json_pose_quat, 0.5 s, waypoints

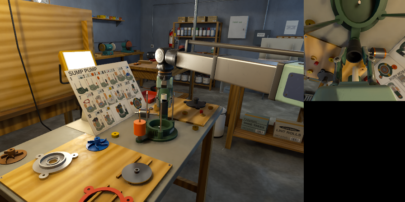R 779 -305 91, 0 0 -100, 88 48 0, 40. Base. Camera 372 487 406, 49 -81 -32, -86 -52 2
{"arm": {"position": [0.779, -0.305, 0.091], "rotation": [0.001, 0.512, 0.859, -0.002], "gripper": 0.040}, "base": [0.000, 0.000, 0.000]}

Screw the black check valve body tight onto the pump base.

{"arm": {"position": [0.779, -0.306, 0.091], "rotation": [-0.001, 0.887, 0.462, -0.002], "gripper": 0.001}}
